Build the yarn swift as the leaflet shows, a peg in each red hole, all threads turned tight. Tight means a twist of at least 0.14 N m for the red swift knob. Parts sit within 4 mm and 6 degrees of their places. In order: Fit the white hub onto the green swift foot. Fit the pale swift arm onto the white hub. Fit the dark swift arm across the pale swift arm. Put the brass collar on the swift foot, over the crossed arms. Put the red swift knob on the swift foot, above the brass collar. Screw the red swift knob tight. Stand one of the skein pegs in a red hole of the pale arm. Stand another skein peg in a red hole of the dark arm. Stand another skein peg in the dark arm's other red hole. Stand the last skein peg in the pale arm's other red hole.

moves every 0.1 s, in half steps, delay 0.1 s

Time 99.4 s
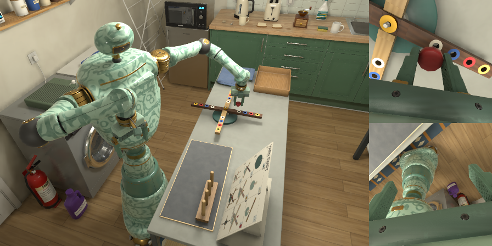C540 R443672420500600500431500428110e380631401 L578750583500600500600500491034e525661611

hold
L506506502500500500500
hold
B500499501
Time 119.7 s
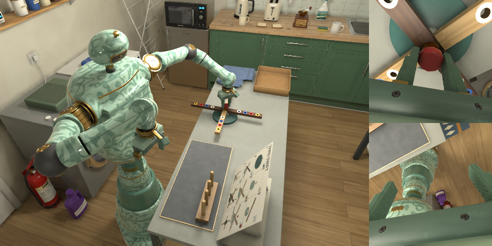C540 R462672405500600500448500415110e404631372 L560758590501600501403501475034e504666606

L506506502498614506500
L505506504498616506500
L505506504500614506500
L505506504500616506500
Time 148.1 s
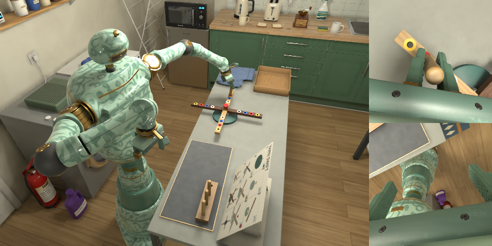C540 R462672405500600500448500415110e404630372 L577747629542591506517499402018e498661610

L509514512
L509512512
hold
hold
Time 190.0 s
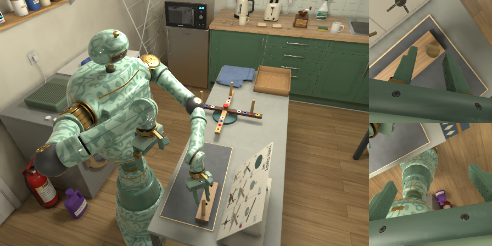C540 R462672405500600500448500415110e404631372 L508751407514591460406499466040e508688503

L510552482
L507536487
L505522491
L506510496
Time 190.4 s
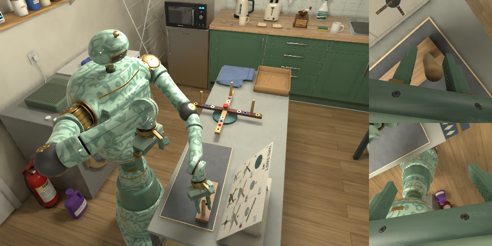C540 R462672405500600500448500415110e404631372 L509761403514591460406499466040e500692497

L504506499
hold
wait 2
L502504501500500500460
hold
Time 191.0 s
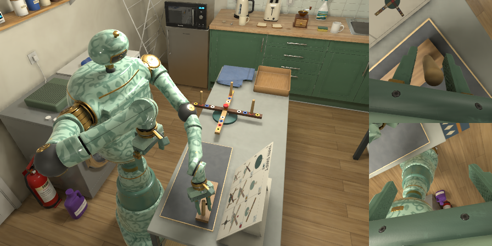C540 R462672405500600500448500415110e404631372 L510761403514591460406500466040e499692496

hold
hold
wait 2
L504498501
L504490501
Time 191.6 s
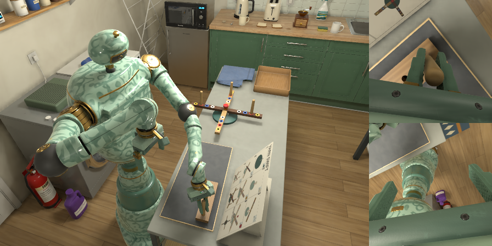C540 R462672405500600500448500415110e404631372 L510761403514591460406500466017e498692496

L504478501
L505468504
L510458527
L513456558e557480550
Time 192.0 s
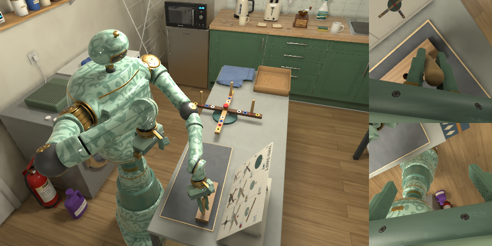C540 R462672405500600500448500415110e404631372 L510756403514591460406500466017e501690497

L520464588
L526474607
L527484616
L526488618
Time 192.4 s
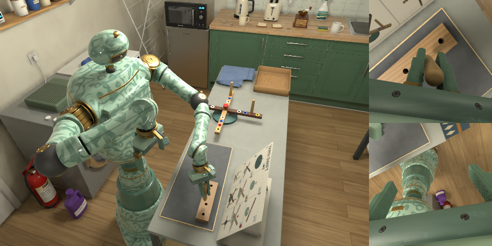C540 R462672405500600500448500415110e404631372 L513748418514590460406500466017e515688514

L524492617
L526492618
L526494618
L526496618
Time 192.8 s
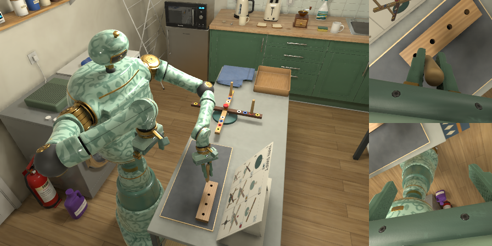C540 R462672405500600500448500415110e404631372 L518745442515590460406500466017e524686538

L524498617
L524498617
L526498618e489472596
L527498620e482466598
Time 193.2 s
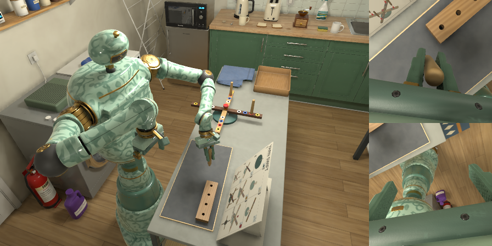C540 R462672405500600500448500415110e404631372 L522743466515590460406500466017e524683561

L526498618e475464595
L526500619501498503500
L524500617
L526500618
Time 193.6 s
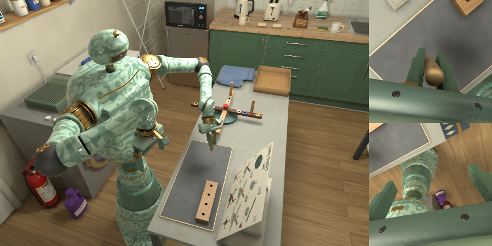C540 R462672405500600500448500415110e404631372 L527741490515590460406500466017e519675584

L526500618500500500500
L524502617
L524502617
L525504615
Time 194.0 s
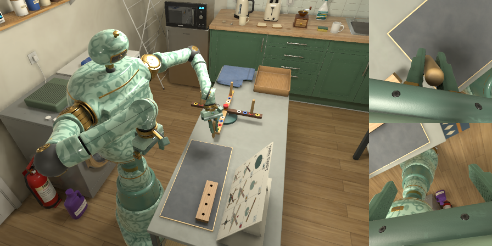C540 R462672405500600500448500415110e404631372 L532740511515590460406501465017e507666603

L525506615
L524510611
L523514597
L519518579
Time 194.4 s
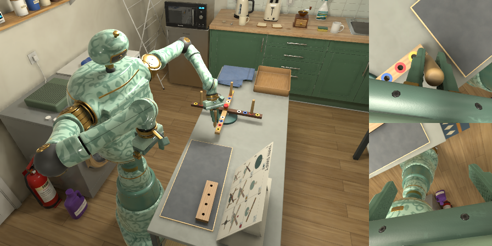C540 R462672405500600500448500415110e404631372 L537741537516590460406501465017e495657613

L514520551
L511520529
L508514513
hold
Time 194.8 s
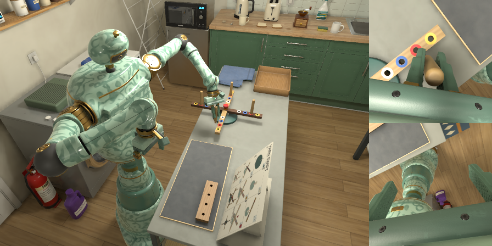C540 R462672405500600500448500415110e404631372 L539744548515590460406501465017e492655615

hold
L510504501501500503509
L519506500
L526508499
